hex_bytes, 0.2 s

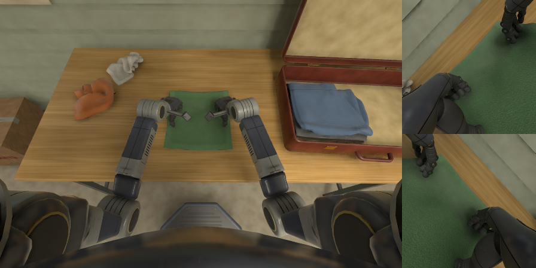R 86 678 428, 0 100 0, -26 0 97, 68, tips 15 8 125, 21 90 125, 4 90 125, -13 89 122, -27 89 109. L -106 678 428, 0 100 1, -25 1 -97, 68, tips 15 -7 125, 21 -90 125, 4 -90 125, -13 -88 122, -27 -90 109. Base. Head 0 63. Camera 1497, 0 89 45, 100 0 0

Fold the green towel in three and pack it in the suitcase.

8008008008008008009E98048A17E77F379C7FF7FF7BA7FD8007D78008017D37FF800800800800800800A248047517ED80186B7FE8008477FD804829800801830802800800800800800
